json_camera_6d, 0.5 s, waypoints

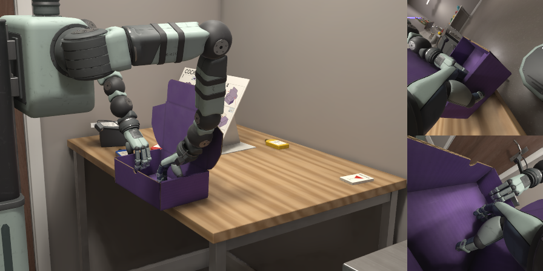R -95 147 1543, -1 95 32, -78 -20 59, 69, tips 13 -3 104, 18 80 105, 4 79 105, -11 81 102. L -205 98 1623, 3 98 21, -61 -15 78, 4, tips 13 -30 103, 18 -46 105, 4 -47 103, -10 -50 100. Base. Camera 1307, 1 -97 -25
{"right": {"position": [-0.095, 0.147, 1.543], "rotation": [-0.622, 0.244, -0.744, -0.783, -0.203, 0.588], "gripper": 0.069, "thumb": [0.013, -0.003, 0.104], "index": [0.018, 0.080, 0.105], "middle": [0.004, 0.079, 0.105], "ring": [-0.011, 0.081, 0.102]}, "left": {"position": [-0.205, 0.098, 1.623], "rotation": [-0.793, 0.148, -0.591, -0.609, -0.152, 0.779], "gripper": 0.004, "thumb": [0.013, -0.030, 0.103], "index": [0.018, -0.046, 0.105], "middle": [0.004, -0.047, 0.103], "ring": [-0.010, -0.050, 0.100]}, "base": [0.000, 0.000, 0.000]}

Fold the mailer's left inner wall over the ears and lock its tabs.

{"right": {"position": [-0.095, 0.152, 1.544], "rotation": [-0.624, 0.242, -0.743, -0.782, -0.189, 0.595], "gripper": 0.071, "thumb": [0.013, -0.002, 0.104], "index": [0.017, 0.081, 0.106], "middle": [0.003, 0.081, 0.106], "ring": [-0.011, 0.081, 0.102]}, "left": {"position": [-0.203, 0.106, 1.623], "rotation": [-0.794, 0.148, -0.590, -0.607, -0.149, 0.780], "gripper": 0.000, "thumb": [0.017, -0.057, 0.089], "index": [0.016, -0.028, 0.097], "middle": [0.004, -0.039, 0.100], "ring": [-0.010, -0.047, 0.101]}, "base": [0.000, 0.000, 0.000]}
